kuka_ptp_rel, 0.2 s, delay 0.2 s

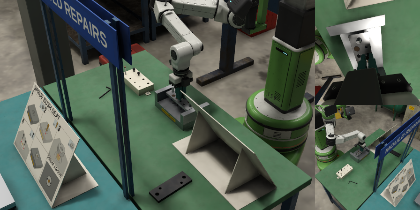R joints 38 102 -100 130 93 -75 -3, 740 124 968, 0 0 -100, 100 5 0, 10. Torso joints 404. Base. Camera 1597 1390 2103, -40 -68 -61, -85 52 -3

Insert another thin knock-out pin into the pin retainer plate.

PTP_REL {A1 0.07, A2 -0.13, A3 -0.16, A4 0.13, A5 -0.25, A6 0.05, A7 0.10}
GRIP(0.3)
